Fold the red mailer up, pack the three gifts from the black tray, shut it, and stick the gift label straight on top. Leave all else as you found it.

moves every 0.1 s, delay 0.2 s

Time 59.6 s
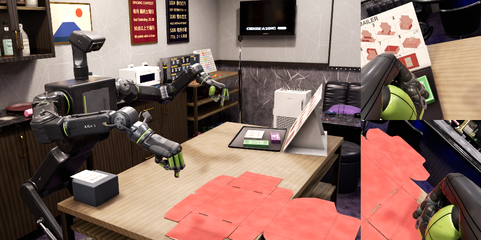C515 R489610509522597501592479467000t521544581i517548625m506543574r490540566l477539560e385581541 L543599687511590459404521520000t521456581i517452625m506456574r490460566l478461560e471600763

L517535437501510499500
L511531431502511498500
L505527428503512496500
L499522427505512495500
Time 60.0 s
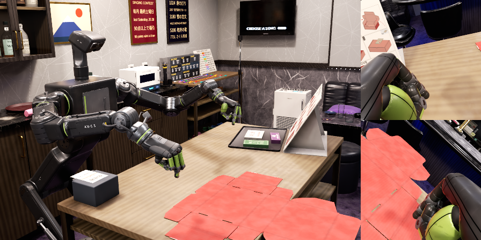C515 R488611509522597501592479467000t521544581i517548625m506543574r490540566l477539560e385581541 L553616664504590456407520532000t521456581i517452625m506456574r490460566l478461560e480612742

L494517429506512494500
L490512432506512493500
L488508437506512492500
L487505444506511492500e504492459
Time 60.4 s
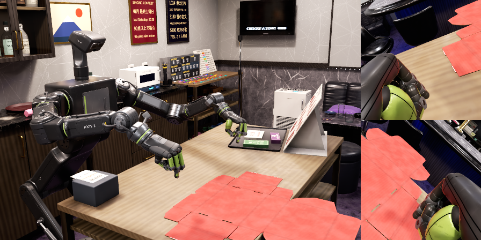C515 R488611509522597501592479467000t521544581i517548625m506543574r490540566l477539560e385581541 L552627629502593463418523552000t521456581i517452625m506456574r490460566l478461560e486615712

L486502452506509493500
L487500462505508493500
L489499470504507494500
L492499479503505495500
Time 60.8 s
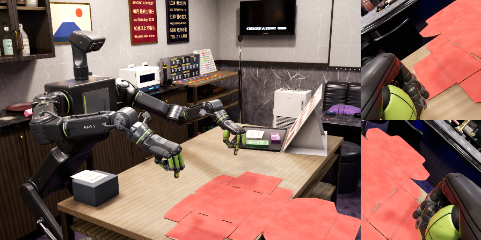C515 R488611509522597501592479467000t521544581i517548625m506543574r490540566l477539560e385581541 L546630605507595471430525567000t521456581i517452625m506456574r490460566l478461560e487612696

L494498487501503497500
L497499495
hold
hold
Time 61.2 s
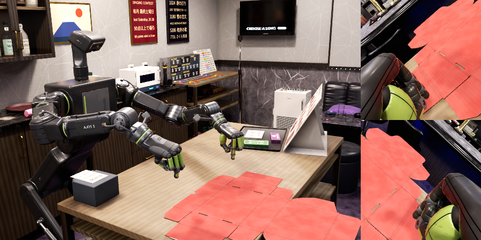C515 R488611509523597501592479467000t521544581i517548625m506543574r490540566l477539560e385581541 L543630597511596474436527572000t521456581i517452625m506456574r490460566l478461560e486611692

hold
hold
L499499502
L499499503
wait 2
